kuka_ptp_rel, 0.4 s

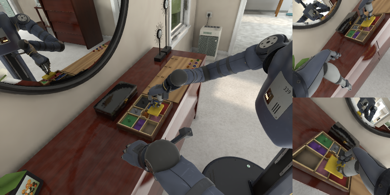R joints 48 25 -50 111 16 -108 64, 554 -132 878, 3 -5 -100, 95 -30 5, 5, tips 15 36 125, 24 56 125, 6 57 125, -10 42 56, -22 42 51. L joints 101 63 -101 109 -90 51 -173, 539 226 951, 0 0 -100, -77 64 0, 96, tips 15 12 123, 21 -106 124, 4 -106 125, -13 -107 122, -28 -104 102. Torso joints 628. Base. Camera 443 475 1461, 19 -73 -65, -98 -18 -9

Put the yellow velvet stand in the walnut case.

R: PTP_REL {A1 5.23, A2 -11.64, A3 -6.29, A4 -10.78, A5 -3.23, A6 -0.78, A7 3.97}
R: GRIP(0.0)
L: PTP_REL {A1 0.08, A2 -0.08, A3 0.03, A4 0.00, A5 0.00, A6 0.10, A7 0.09}
